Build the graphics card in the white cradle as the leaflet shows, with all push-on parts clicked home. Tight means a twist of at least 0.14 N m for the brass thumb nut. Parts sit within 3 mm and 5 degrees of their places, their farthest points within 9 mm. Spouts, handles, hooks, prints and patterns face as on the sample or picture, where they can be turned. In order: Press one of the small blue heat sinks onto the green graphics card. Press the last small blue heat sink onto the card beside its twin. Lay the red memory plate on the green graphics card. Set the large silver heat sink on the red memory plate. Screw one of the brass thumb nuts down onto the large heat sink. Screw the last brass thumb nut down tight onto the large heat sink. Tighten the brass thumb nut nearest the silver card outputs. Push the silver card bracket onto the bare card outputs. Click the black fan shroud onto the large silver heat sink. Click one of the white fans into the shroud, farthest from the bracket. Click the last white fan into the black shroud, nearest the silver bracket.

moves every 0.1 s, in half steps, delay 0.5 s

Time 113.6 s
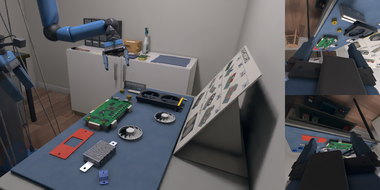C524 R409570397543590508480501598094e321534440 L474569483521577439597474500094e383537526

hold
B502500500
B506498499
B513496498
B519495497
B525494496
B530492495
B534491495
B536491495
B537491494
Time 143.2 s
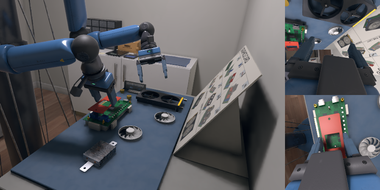C524 R472581415517589542593500463056e383538395 L516569446518577438596474495094e428537494

hold
hold
R498506501
R498512501
R500514500
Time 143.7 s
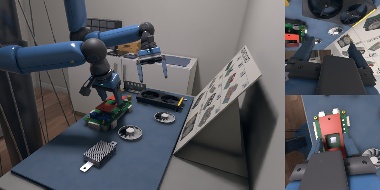C524 R476584422517589543593500462056e386538395 L516569446518577438596474495094e428537494

R500514500
R500514500
R500514500
R500512500
R500508500
R500504500
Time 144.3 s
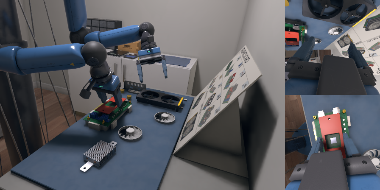C524 R476587422517589543593500462056e386538395 L516569446518577438596474495094e428537494

hold
hold
R500502500501500502510
R500502500501500502506
hold
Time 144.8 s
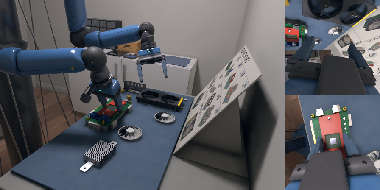C524 R476590422518589543593500462056e386538395 L516569446518577438596474495094e428537494

hold
R502502499
hold
hold
hold
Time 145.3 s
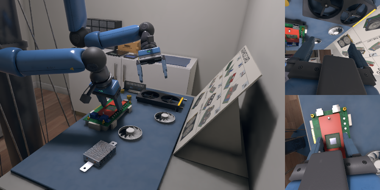C524 R476590422518588543593500462063e385538395 L516569446518577438596474495094e428537494

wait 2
R502492499498500501500
R499480496498502501528
R501472486497510503500
R500472474495520507500
R499476464494528508500
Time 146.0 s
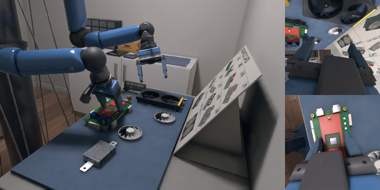C524 R476590422518588543593500462062e385538395 L516569447518577438596474495094e428537494

R501482457494532508500
R500490453494536508500
R500494453492536506500
R500496453494536505500
R503496453494538502500
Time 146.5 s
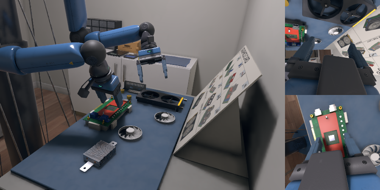C524 R476585419519590540589501455062e385538395 L516569446517577438596474495094e428537494

R500498453494538502500
R500500453494536502500
R500500453494536502500
R500500453496538501500
R501500455496538498500
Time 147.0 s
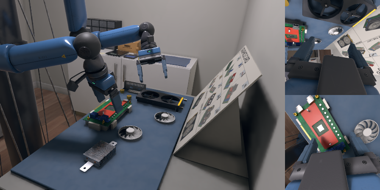C524 R476582406524593527569503428090e383538395 L516569446518577438596474495094e428537494

R503500453496538498500
R502498452497538497500
R500498453496536495500
R500498453498536494500
R500500453498538494500
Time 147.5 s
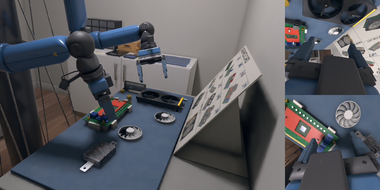C524 R476582392530595511536500407090e380538395 L516569446518577438596474495094e428537494

R500500453496538493500
R500500453498536491500
R500502453499536490500
R500504453498536488500
R501506457498532488500
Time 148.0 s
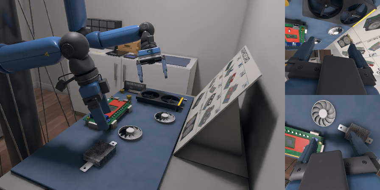C524 R476582380535594499504497400090e378538395 L516569446518577438596474495094e428537494

R501510460499530490500
R500516469501524492500
R499520480501516494500
R499516490500508497500
R500512497
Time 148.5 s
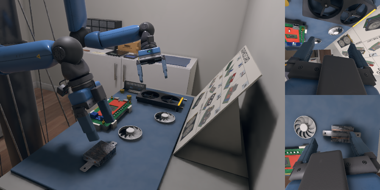C524 R476582367540590484469497405090e376538396 L516569446518577438596474495094e428537494

R500506500499500498500
hold
hold
hold
R500508500
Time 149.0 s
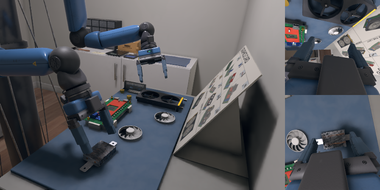C524 R476586360542588477451500413090e375537397 L516569446518577438596474495094e428537494

R502520499
R502526499
R500528500
R500522500
R500514500
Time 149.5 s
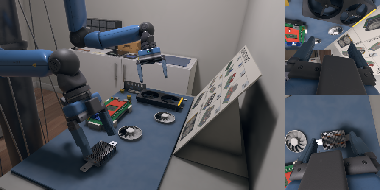C524 R476587360542587476451500413090e375537397 L516569446518577438596474495094e428537494

R500506500
hold
hold
R500500500500500500460
R500500500500500500460
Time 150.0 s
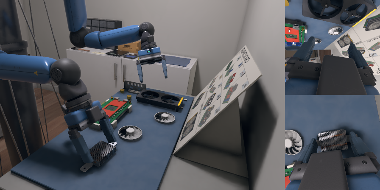C524 R477594359542587476451500413090e375537397 L516569446518577438596474495094e428537494

R500498500500500500460
hold
R498500501500500500460
R498500501500500500460
R499500498500500500490
R500500500500500500490
R500500500500500500490
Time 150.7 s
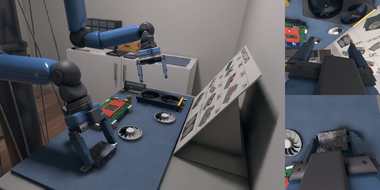C524 R477595359542587476451500413087e376537397 L516569446518577438596474495094e428537494

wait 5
R500490500
R501476502
R501456510
R499442524500498500500
R499444552500496500500
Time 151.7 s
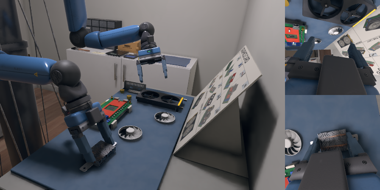C524 R477594359542587476451500413072e375537397 L516569446518577438596474495094e428537494

R500456581500496500500
R499474599500494500500
R500488607500492500500
R500496607502492499500
R499498608503494500500
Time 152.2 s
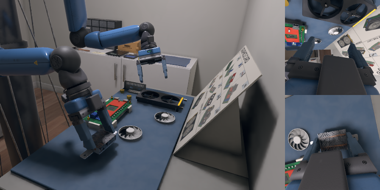C524 R477584363543587476452500412072e374537397 L516569446518577438596474495094e428537494

R499498608501494502500
R500500604501492502500
R500504591
R500506575502494499500
R499510558
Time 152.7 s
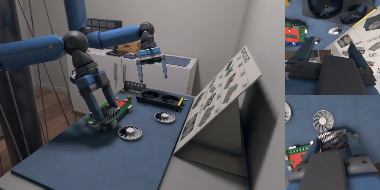C524 R476579391544587479457500410072e372537394 L516569446518577438596474495094e428537494

R500512541
R501512523500498500500
R501510510
hold
hold
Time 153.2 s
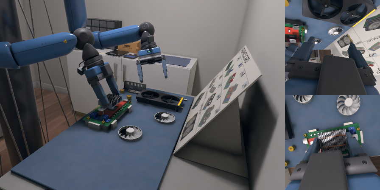C524 R476580416545587481462500408072e377538393 L516569447518577438596474495094e428537494

hold
R499506498
R500512497
R502514499
R500514500
R498512501
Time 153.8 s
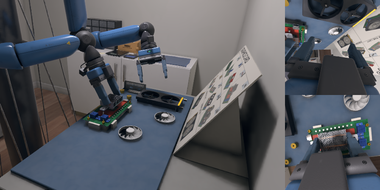C524 R477582420545587482463500407072e379538394 L516569446518577438596474495094e428537494

R498512501
R500510500
R499508498
hold
hold
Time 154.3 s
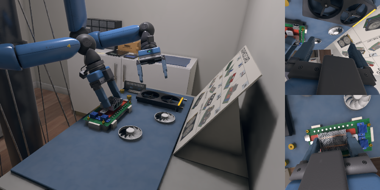C524 R477586420545587482463500407072e379538394 L516569446518577438596474495094e428537494

hold
R500500500500500500510
R500500500500500500509
hold
hold
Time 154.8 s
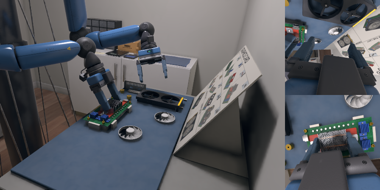C524 R477588420545587482463500407072e379538394 L516569446518577438596474495094e428537494

hold
R500500500
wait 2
R500490500 L491506502507500502460
R499478496 L482514507514500504460
R493466482501498502500 L472520510519500505460
R485460463501496502460 L465526514526502507460
R477462438500494500460 L457530515530502508460
